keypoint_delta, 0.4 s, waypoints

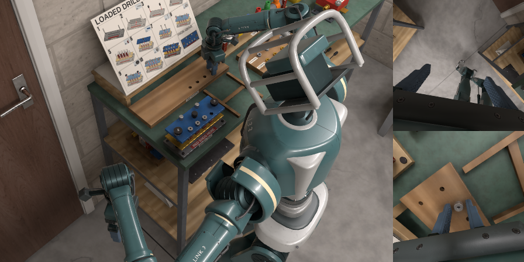R 112 1251 1283, 0 100 0, 45 0 -89, 30. L -154 1100 544, 0 100 0, 19 0 98, 110. Base. Camera 1286, 3 79 61, 100 -4 0

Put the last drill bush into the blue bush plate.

R500500500509500481491500519 L500500500 B500500500
